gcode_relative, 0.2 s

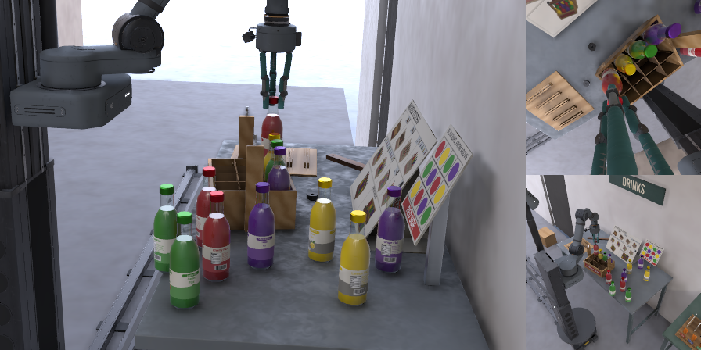R 505 239 255, -1 0 -100, 19 -98 0, 29. Base. Camera 660 -1590 660, -9 95 -31, 99 11 3

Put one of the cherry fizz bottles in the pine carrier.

G91 G1 X-0.3 Y0.2 Z-13.8 A0.0 B0.0 C0.0 S0.4
